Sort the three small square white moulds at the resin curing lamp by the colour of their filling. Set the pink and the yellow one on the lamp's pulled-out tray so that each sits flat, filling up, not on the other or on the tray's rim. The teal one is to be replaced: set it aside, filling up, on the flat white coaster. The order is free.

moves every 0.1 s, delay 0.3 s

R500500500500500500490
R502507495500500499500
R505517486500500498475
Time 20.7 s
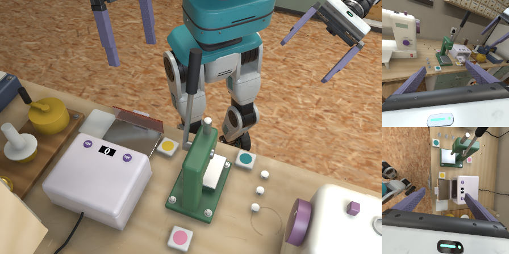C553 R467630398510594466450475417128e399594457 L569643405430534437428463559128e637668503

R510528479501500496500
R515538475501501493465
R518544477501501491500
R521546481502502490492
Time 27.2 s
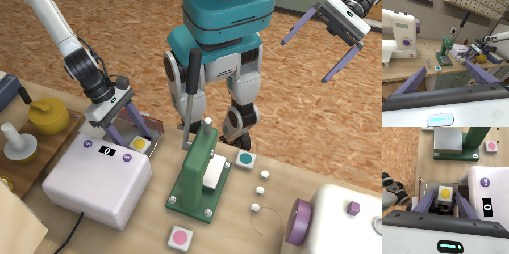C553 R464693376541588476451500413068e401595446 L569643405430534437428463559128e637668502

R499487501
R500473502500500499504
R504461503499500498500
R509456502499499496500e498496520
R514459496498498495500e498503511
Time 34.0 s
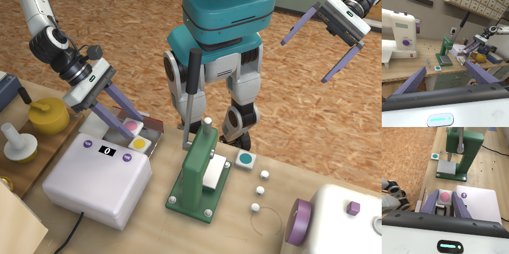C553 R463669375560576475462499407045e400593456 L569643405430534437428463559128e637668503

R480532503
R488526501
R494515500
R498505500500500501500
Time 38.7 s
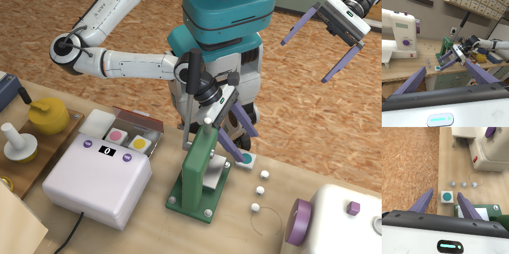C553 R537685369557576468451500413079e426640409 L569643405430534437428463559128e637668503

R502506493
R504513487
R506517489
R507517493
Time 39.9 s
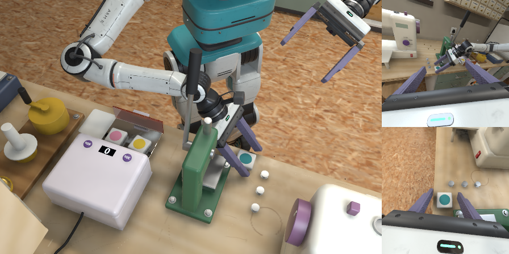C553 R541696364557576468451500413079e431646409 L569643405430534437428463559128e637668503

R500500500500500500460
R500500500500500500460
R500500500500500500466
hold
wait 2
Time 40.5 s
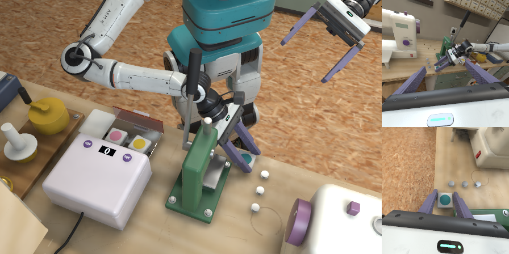C553 R541696364557575468451500413050e431646409 L569643405430534437428463559128e637668503

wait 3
R498488502
R495476507
R489472517
R480475524
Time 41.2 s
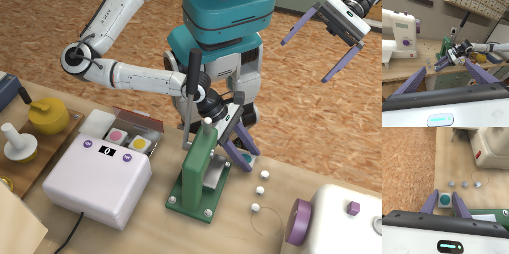C553 R541695364557576468451500413047e431646409 L569643405430534437428463559128e637668503

R469479526
R461483523
R456484514
R452484506501499500500
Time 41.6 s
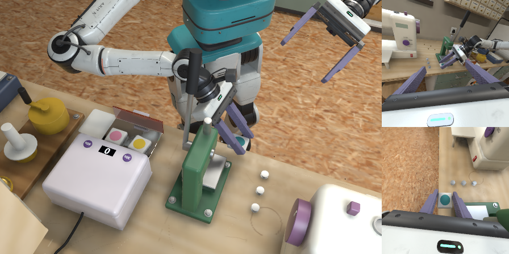C553 R534683372557575467450500413047e424639411 L569643405430534437428463559128e637668503

R450484502
R450485501e485424541
R449489505500502500500e494431545
R448492508500505500500e501441547
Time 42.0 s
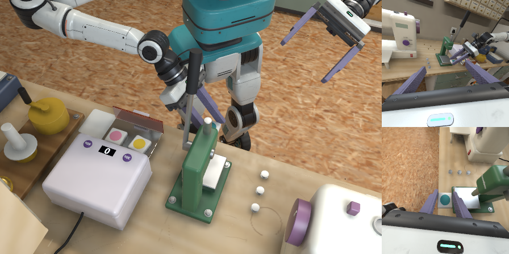C553 R514676378557576468451500413047e408615423 L569643405430534437428463559128e637668503

R448494510500508500500e503456550
R448495510500510500500e500478555
R447499509500508501500e495502557
R447503507501504501500
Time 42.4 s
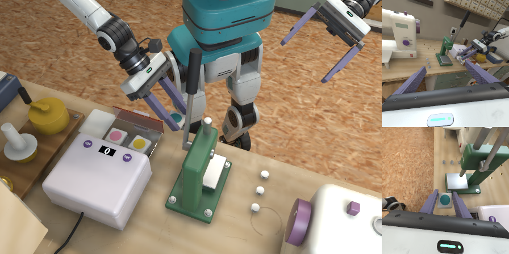C553 R491672381556575465446500416047e404584443 L569643405430534437429463559128e637668503

R448507505501502500500
R449510503
R449512504501498501500
R449513505
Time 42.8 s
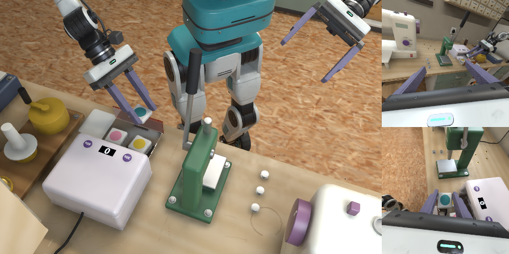C553 R468671385552575459437500422047e403582468 L569643405430534437429463559128e637668503

R452515507500498501500
R457516510500498501500
R470518514500498500500
R483521517500498500500
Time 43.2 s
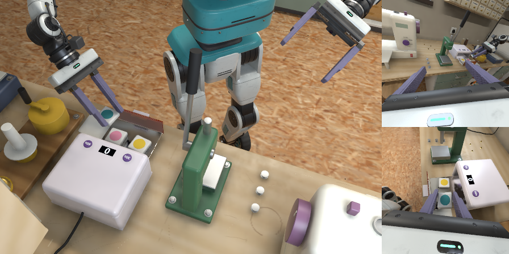C553 R445677387552575460439500421047e402593481 L569643405430534437428463559128e637668503

R493523515
R499523510501499501500
R501515505
hold
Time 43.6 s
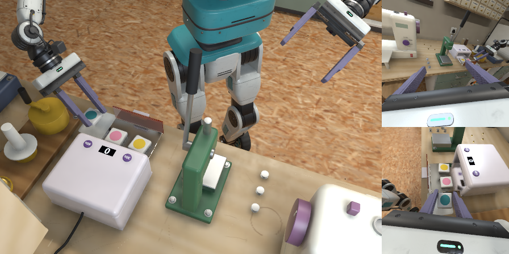C553 R434685394554575461441500419047e403599486 L569643405430534437428463559128e637668503

hold
hold
R500506500
R501511500
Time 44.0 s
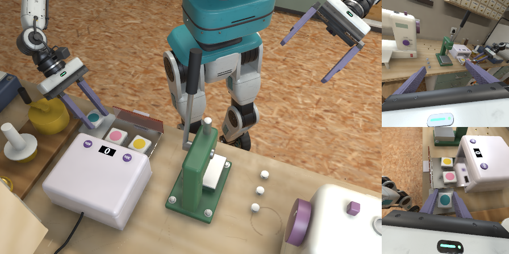C553 R434690396554575462442500419047e403601486 L569643405430534437428463559128e637668503

R500510500
R500508500500501500522
hold
hold
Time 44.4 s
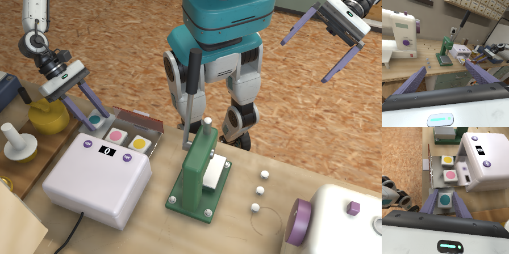C553 R434693396554575462442501419047e402602485 L569643405430534437428463559128e637668503

hold
hold
hold
R497487502e503497508
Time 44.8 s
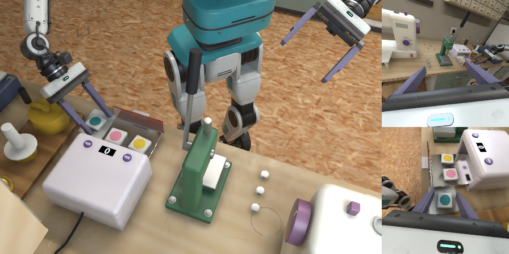C553 R434695396553575462441501419069e402603485 L569643405430534437428463559128e637668503

R494474504500499501509
R488468506
R483467509500500500531
R479470513
R477474516
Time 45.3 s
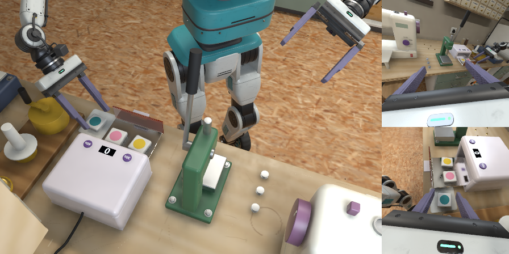C553 R432687397553576462442500419069e403601487 L569643405430534437428463559128e637668502

R477478517
R481483516500500499500e507484507
R489491510e504482500
hold
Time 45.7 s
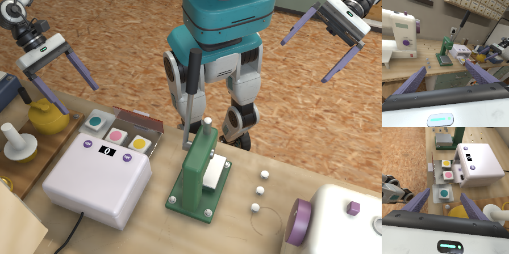C553 R423674403553576462441500419100e407596495 L569643405430534437428463559128e637668502

hold
hold
hold
hold
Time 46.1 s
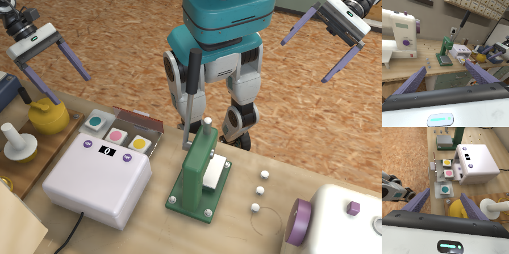C553 R419671407553575462441500419100e409591497 L569643405430534437428463559128e637668503

hold
hold
hold
hold
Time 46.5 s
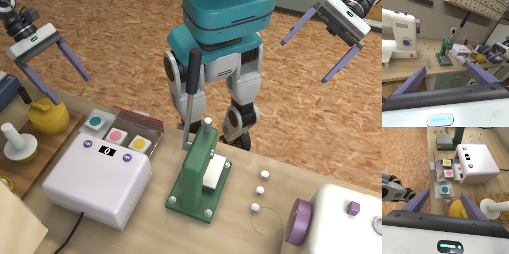C553 R419671407553575462441500419100e409591497 L569643405430534437428463559128e637668503

hold
hold
hold
hold
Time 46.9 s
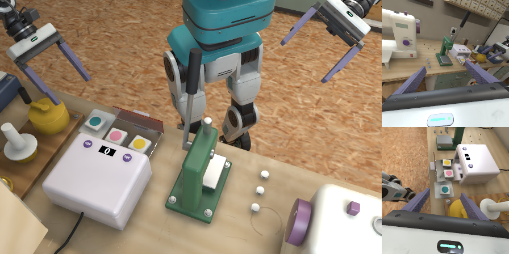C553 R419671407553575462441500419100e409591497 L569643405430534437428463559128e637668503

done
